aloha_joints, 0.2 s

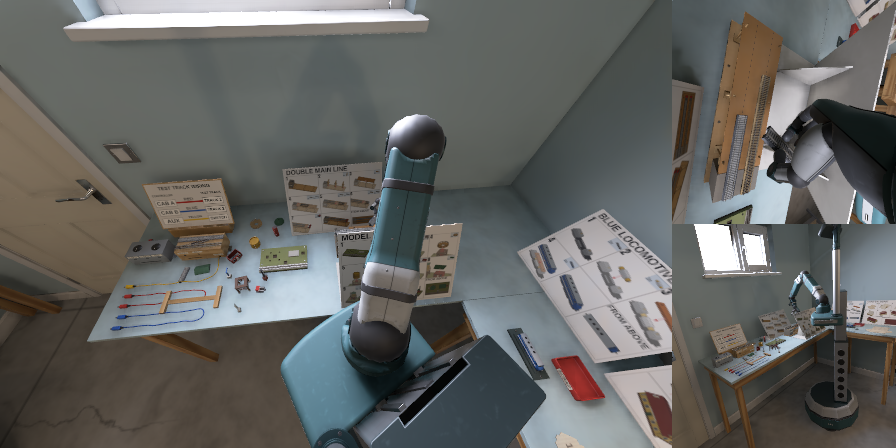R joints 45 40 94 71 105, 397 -302 191, 28 55 -79, -85 -23 -46, 9, tips 18 28 106, 18 62 108, 7 44 66. Torso joints 772. Base. Camera 4 132 858, 53 -34 -78, -54 -84 0
[0.794, 0.692, 1.644, 1.232, 1.825, 0.10, 0.018, 0.028, 0.106, 0.018, 0.062, 0.108, 0.007, 0.044, 0.066, 0.772, 0.000, 0.000, 0.000]

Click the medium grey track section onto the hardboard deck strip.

[0.814, 0.734, 1.585, 1.298, 1.957, 0.07, 0.017, 0.029, 0.105, 0.019, 0.058, 0.106, 0.007, 0.044, 0.066, 0.772, 0.000, 0.000, 0.000]
